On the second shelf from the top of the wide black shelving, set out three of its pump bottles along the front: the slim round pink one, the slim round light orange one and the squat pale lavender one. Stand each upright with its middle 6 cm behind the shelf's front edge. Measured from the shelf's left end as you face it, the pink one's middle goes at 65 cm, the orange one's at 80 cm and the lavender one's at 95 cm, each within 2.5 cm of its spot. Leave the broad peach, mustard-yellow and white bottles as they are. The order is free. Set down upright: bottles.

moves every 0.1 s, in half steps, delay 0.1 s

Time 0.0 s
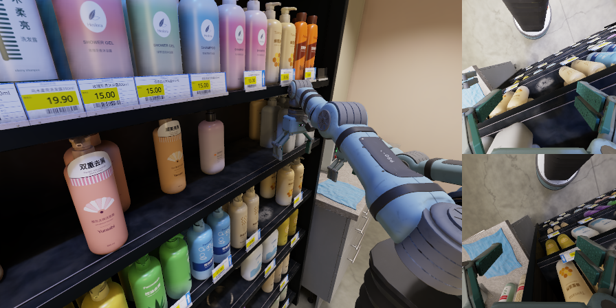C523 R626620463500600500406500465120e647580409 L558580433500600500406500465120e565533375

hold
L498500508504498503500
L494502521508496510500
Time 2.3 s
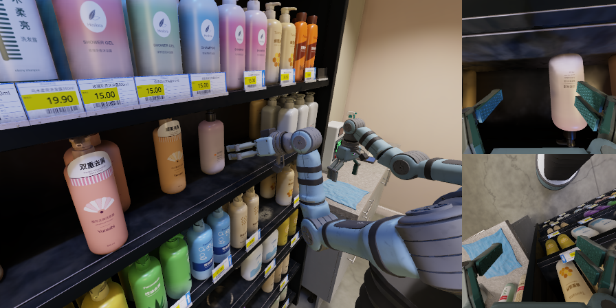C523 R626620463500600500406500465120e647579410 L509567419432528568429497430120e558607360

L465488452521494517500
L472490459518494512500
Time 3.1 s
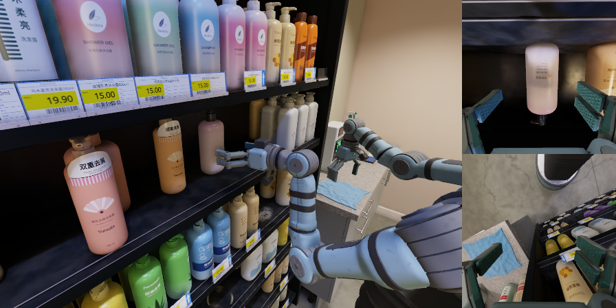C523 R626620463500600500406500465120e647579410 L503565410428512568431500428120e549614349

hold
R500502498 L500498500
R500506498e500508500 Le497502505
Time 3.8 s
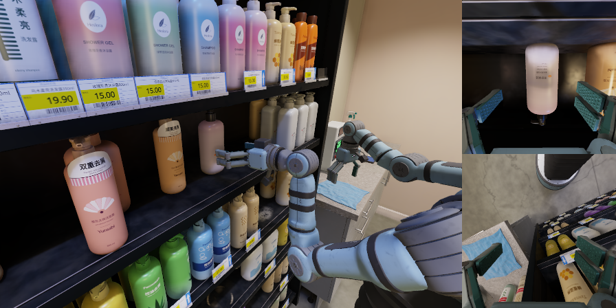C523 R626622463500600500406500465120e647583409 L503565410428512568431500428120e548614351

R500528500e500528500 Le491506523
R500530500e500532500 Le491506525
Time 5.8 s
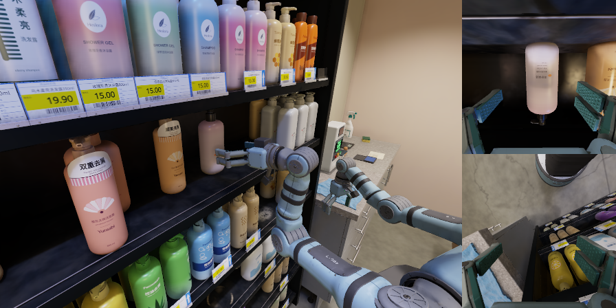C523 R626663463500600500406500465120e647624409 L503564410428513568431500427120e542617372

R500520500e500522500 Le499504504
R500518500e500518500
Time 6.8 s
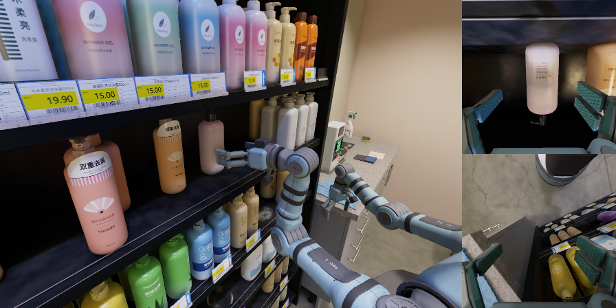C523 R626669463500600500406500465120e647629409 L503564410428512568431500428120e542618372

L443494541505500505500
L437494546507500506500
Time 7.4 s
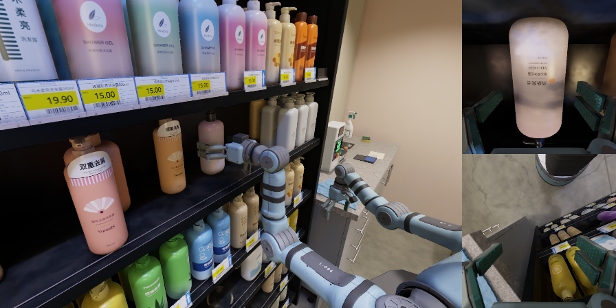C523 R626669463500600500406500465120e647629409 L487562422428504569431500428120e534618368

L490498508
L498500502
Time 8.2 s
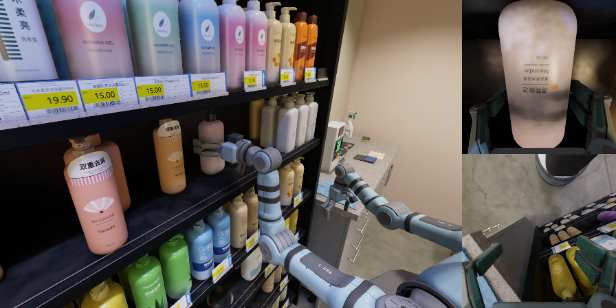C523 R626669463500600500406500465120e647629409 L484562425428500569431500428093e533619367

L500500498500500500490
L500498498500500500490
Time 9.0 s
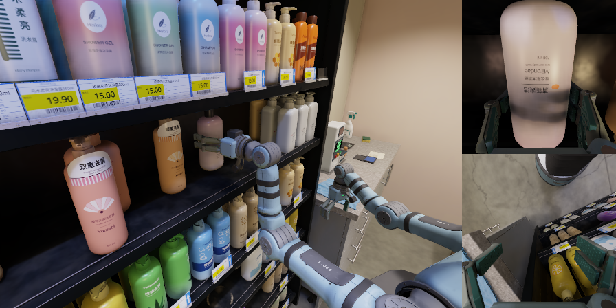C523 R626669463500600500406500465120e647629409 L483559425428501569431500428081e534615368

hold
hold
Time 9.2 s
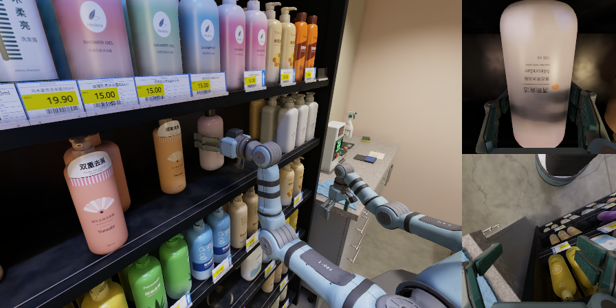C523 R626669463500600500406500465120e647629409 L484558425428500569431500428081e533615368

hold
L505494497
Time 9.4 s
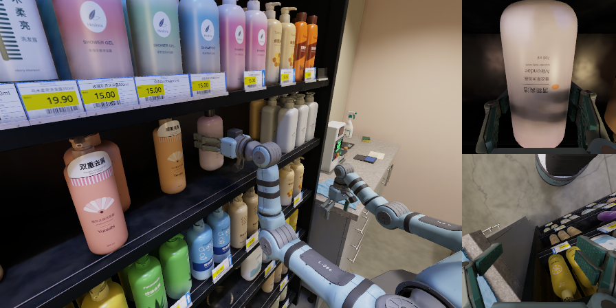C523 R626669463500600500406500465120e647629409 L483558425428500569431500428081e533615368

L507492495
hold
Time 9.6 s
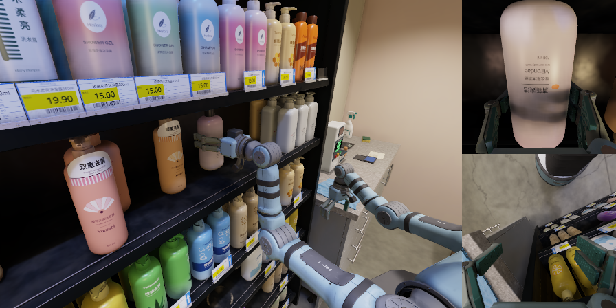C523 R626670463500600500406500465120e647629409 L484558425428500569431500428081e533615368

hold
hold
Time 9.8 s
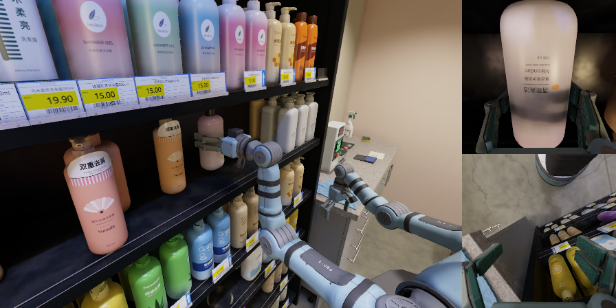C523 R626669463500600500406500465120e647629409 L484558425428500569431500428081e534615368

L511496494
L522496492
L537494489
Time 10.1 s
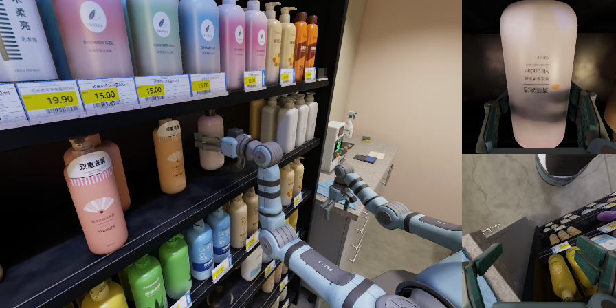C523 R626669463500600500406500465120e647629409 L484558424428500569431500428081e534615368

L552494486
L564494485
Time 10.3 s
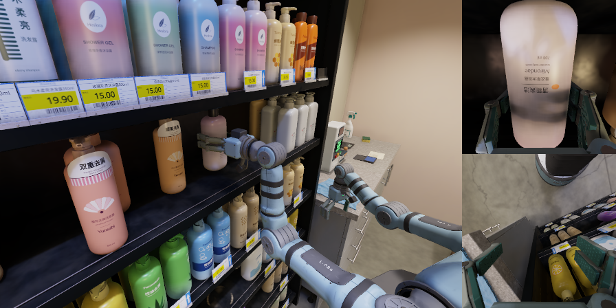C523 R626670463500600500406500465120e647629409 L488558424428500569431500428081e536616369

L566496485
L558498487
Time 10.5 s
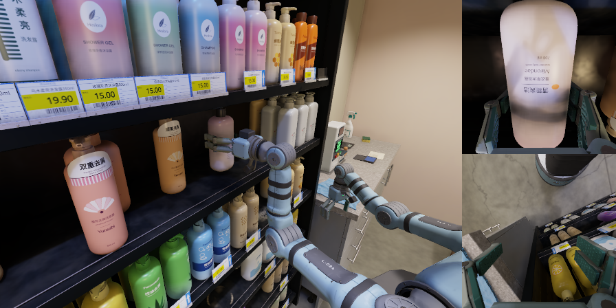C523 R626669463500600500406500465120e647629409 L494558422428500569431500428081e540617371

L547500489
L532504492
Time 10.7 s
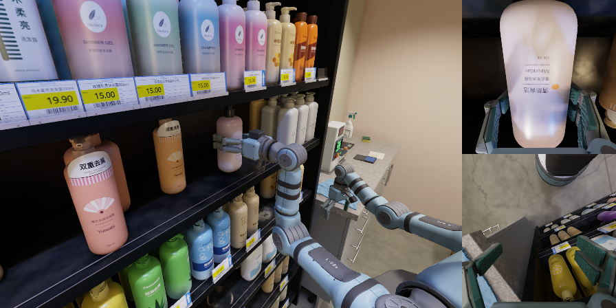C523 R626669463500600500406500465120e647629409 L500558420428500569431500428081e545618373

L519508496
L509512496
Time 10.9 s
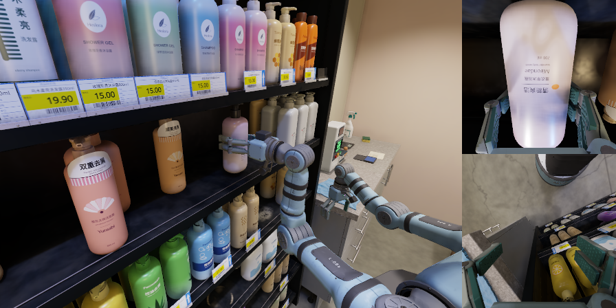C523 R626669463500600500406500465120e647629409 L504559420428500569431500428081e548618375

L505514497
L502506498
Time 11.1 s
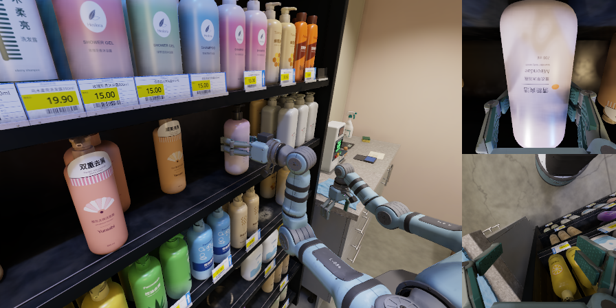C523 R626669463500600500406500465120e647629409 L505561419428500569431500428081e549621375

hold
hold
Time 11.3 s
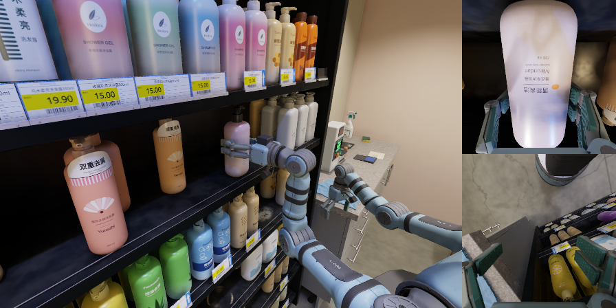C523 R626669463500600500406500465120e647629409 L505562419428500569431500428081e549621374

hold
L503498496500500500538
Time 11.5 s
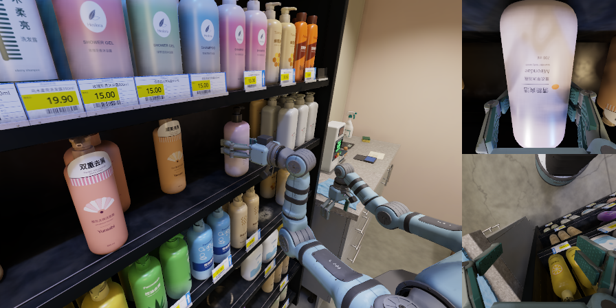C523 R626670463500600500406500465120e647629409 L505562420428500569431500428081e549621375

hold
hold
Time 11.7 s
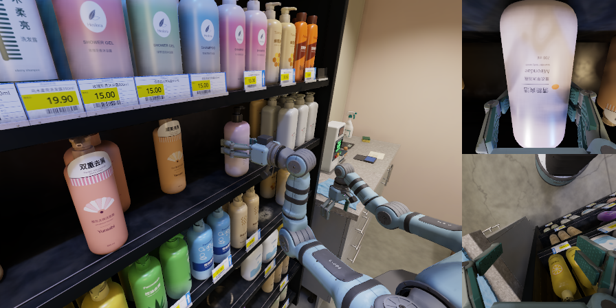C523 R626670463500600500406500465120e647629409 L505562419428500569431500428082e549621374

hold
hold
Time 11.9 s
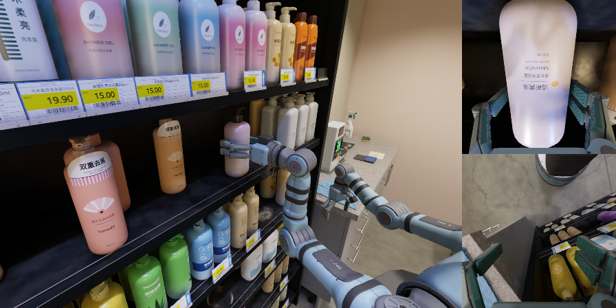C523 R626669463500600500406500465120e647629409 L505561419428500569431500428109e549621375

hold
hold
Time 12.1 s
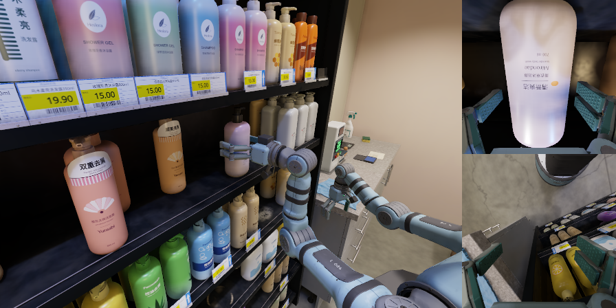C523 R626669463500600500406500465120e647629409 L505561419428500569431500428120e549621375

hold
hold
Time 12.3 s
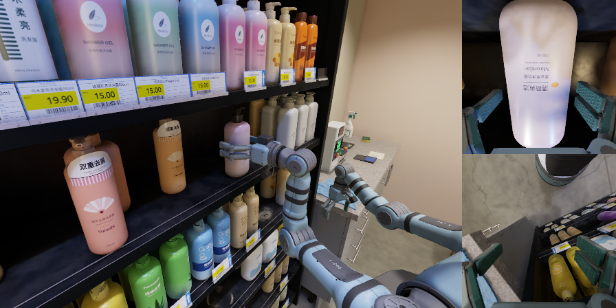C523 R626669463500600500406500465120e647629409 L505562419428500569431500428120e549621375

hold
L500500500
L498502502
hold
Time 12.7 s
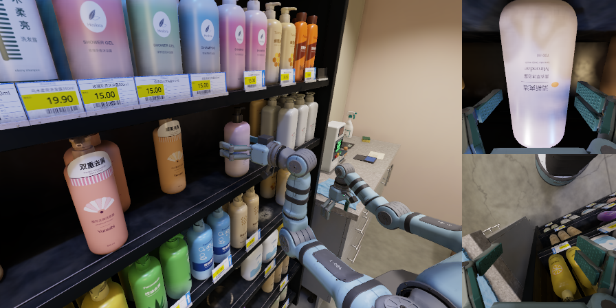C523 R626669463500600500406500465120e647629409 L505562419428500569431500428120e549621375

hold
L500500500
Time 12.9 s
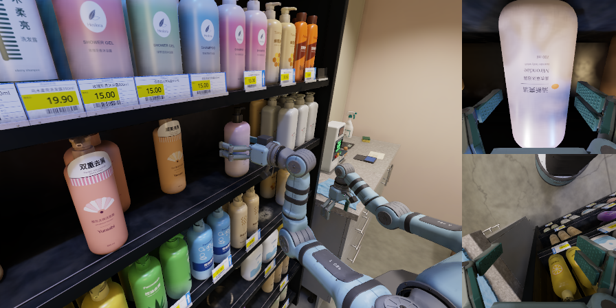C523 R626669463500600500406500465120e647629409 L505562420428500569431500428120e549622374

hold
L502500498
L515500485
L530498465500498500500
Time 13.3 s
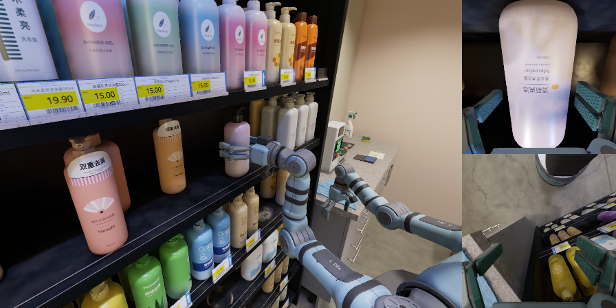C523 R626669463500600500406500465120e647629409 L506562418428500569431500428120e550622375

L537496440502496500500
L537496420500494500500
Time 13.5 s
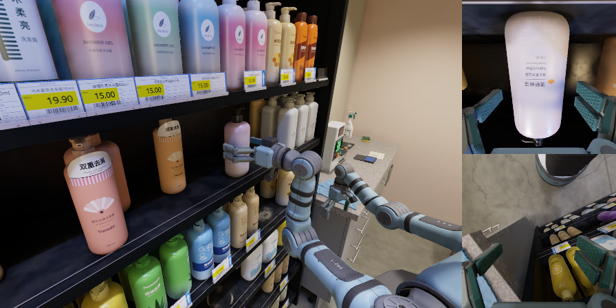C523 R626669463500600500406500465120e647629409 L510562413427499568432500427120e553622376

L517498409500490500500
L493498405500488500500
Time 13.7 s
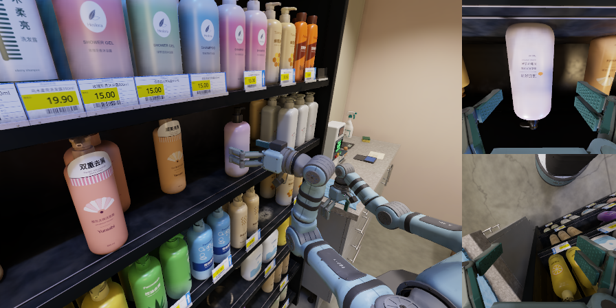C523 R626669463500600500406500465120e647629409 L513562406426499567433500426120e554622376

L461498410500484500500
L437500420498480498487
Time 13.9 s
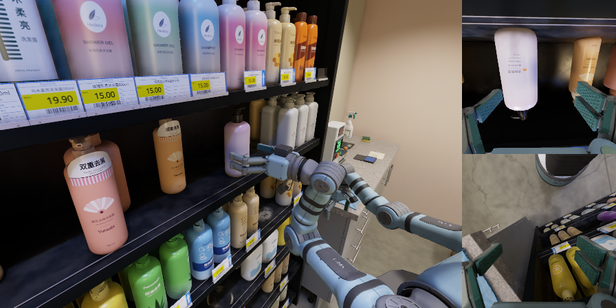C523 R627669463500600500406500465120e647629409 L511562396423498564436500423120e552621376

L416500440498478498500
L405500458498478498500
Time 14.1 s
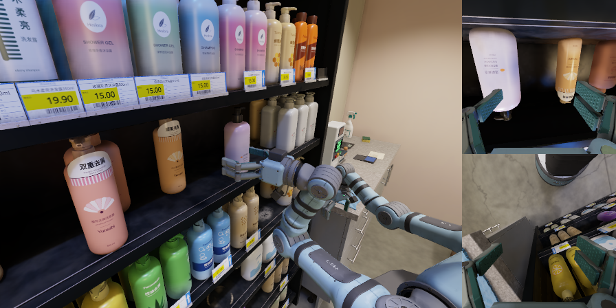C523 R626669463500600500406500465120e647629409 L504562388419499558442500419114e544619373

L404500480498478500500
L411500496500480500500
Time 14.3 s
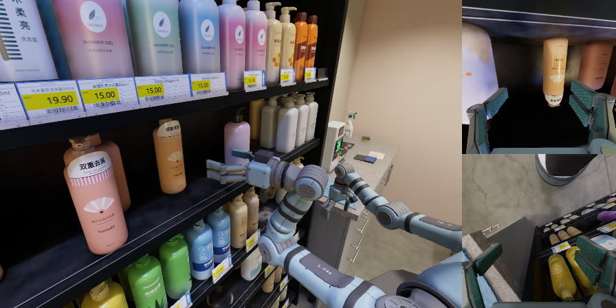C523 R626669463500600500406500465120e647629409 L493562385415500552448500415107e533619367

L429502506500482500500
L449502510500484500500
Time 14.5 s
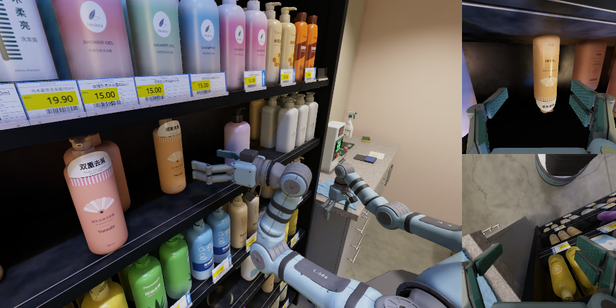C523 R626669463500600500406500465120e647629409 L484562385411501546454500411107e527620362

L474500507502490502500
hold
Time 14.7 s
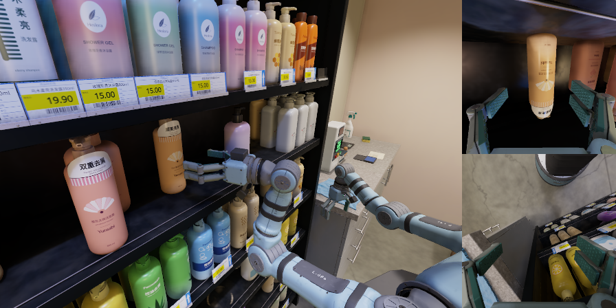C523 R626669463500600500406500465120e647629409 L479562386409501541459500409107e525621361

hold
hold
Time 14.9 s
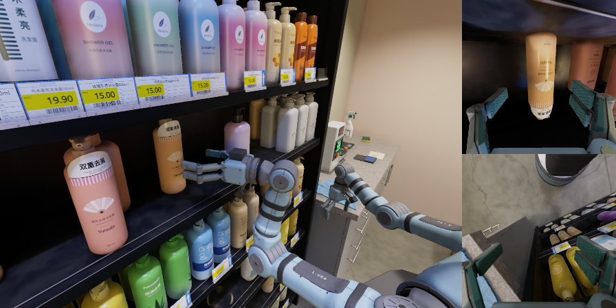C523 R626669463500600500406500465120e647629409 L479562386409500541459500409107e525622361

hold
L478500508
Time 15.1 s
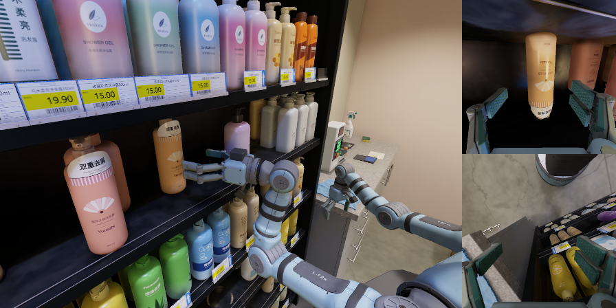C523 R626669463500600500406500465120e647629409 L479562386409500541459500409107e525622361

L454500517500498500500
L434500523
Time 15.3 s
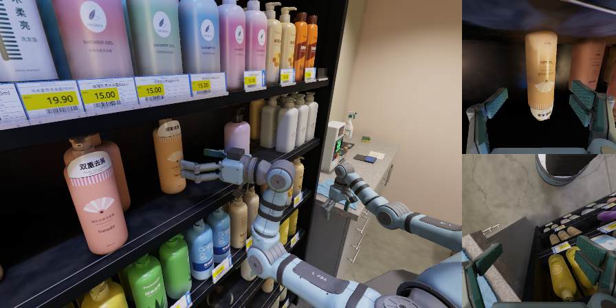C523 R626669463500600500406500465120e647629409 L476562387409500541459500409107e524622360

L423500527500500500500
L430500524
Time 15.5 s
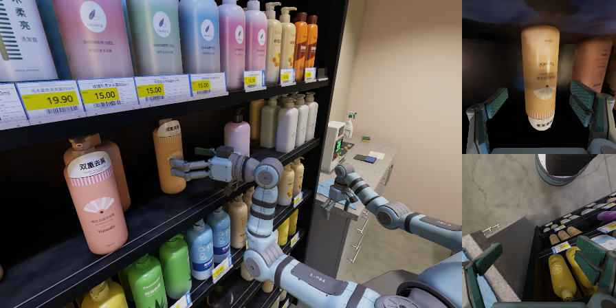C523 R626669463500600500406500465120e647629409 L468562390408500540460500408107e522621358

L443500519
L460498514
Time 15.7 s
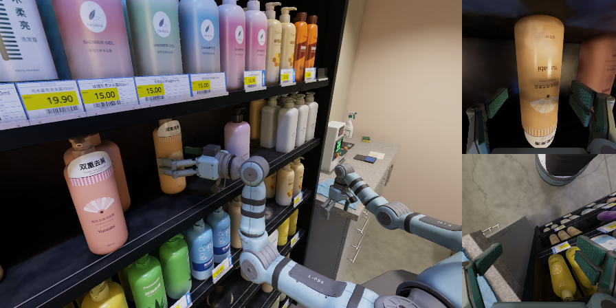C523 R626669463500600500406500465120e647629409 L460562393408501540460500408107e519619355

L476500509
L489500506
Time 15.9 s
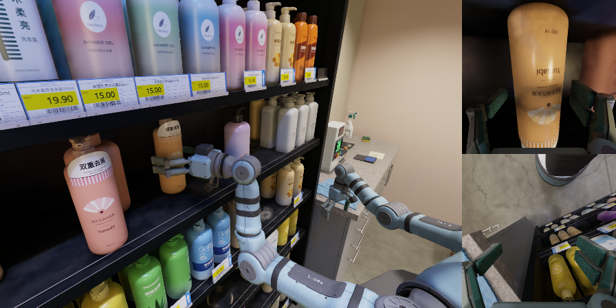C523 R626669463500600500406500465120e647629409 L457562394408500540460500408107e518619354

L496500501
hold
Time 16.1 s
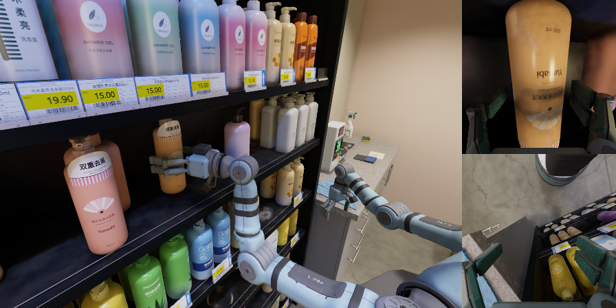C523 R626669463500600500406500465120e647629409 L456562395408500540460500408107e518619354

L500500498500500500460
L500500500500500500460
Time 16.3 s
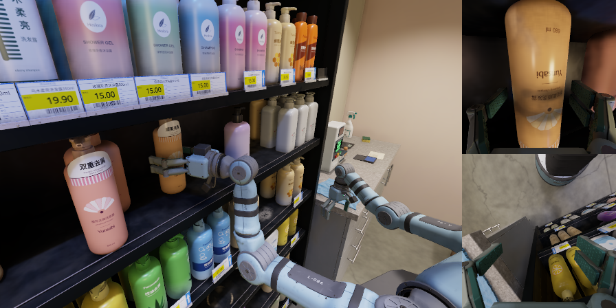C523 R626669463500600500406500465120e647629409 L456562395408500540460500408107e518619354

L500498500500500500460
L500498500500500500460
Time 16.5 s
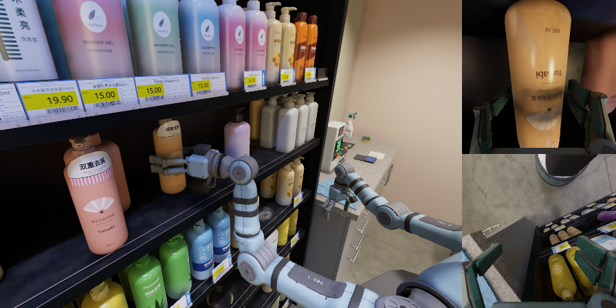C523 R626669463500600500406500465120e647629409 L456562395408500540460500408091e518619354

L500500500500500500460
L500500498500500500490
